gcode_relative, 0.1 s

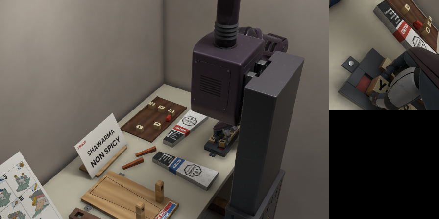R 131 -256 40, -14 0 -99, 99 -2 -14, 14, tips 14 20 104, 13 55 105, 6 38 53, -8 36 47, -19 35 43. Base. Camera -364 965 1151, 43 -68 -59, -85 -53 -1

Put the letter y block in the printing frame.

G91 G1 X-1.6 Y-0.6 Z-2.2 A0.0 B-2.6 C0.0 S0.4
